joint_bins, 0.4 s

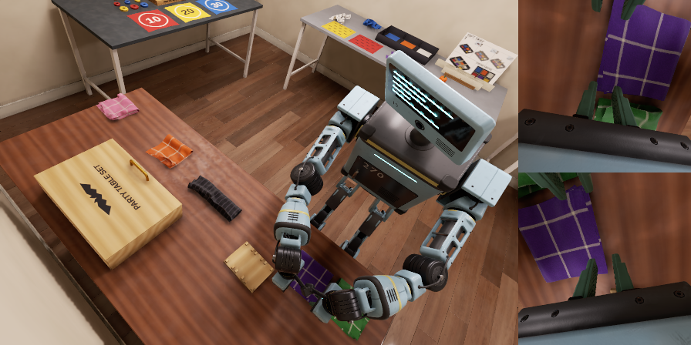R joints 97 -3 -55 33 65 -95 -59, 624 -42 42, -19 20 -96, 98 0 -19, 24. L joints 94 6 -58 47 70 -96 -53, 608 67 42, -20 -21 -96, -98 -1 20, 24. Torso joints 402. Base. Camera 1051 -56 1005, -57 -30 -76, -64 75 19

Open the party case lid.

122 143 128 171 122 129 147 56 127 139 129 159 121 132 141 56 128 128 128 128
